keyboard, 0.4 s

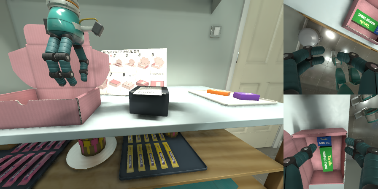R -176 18 259, 0 100 1, 10 1 -99, 63, tips 0 -41 145, 12 39 146, -12 39 146. L -414 -54 95, 2 98 17, 88 -10 47, 24, tips 0 21 130, 12 -20 131, -12 -20 131. Base. Head -28 14. Camera 935, 0 24 97, 100 0 0

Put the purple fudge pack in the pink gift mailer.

R> d79 r16 w3 e2 z2 thumb 0 -1 0
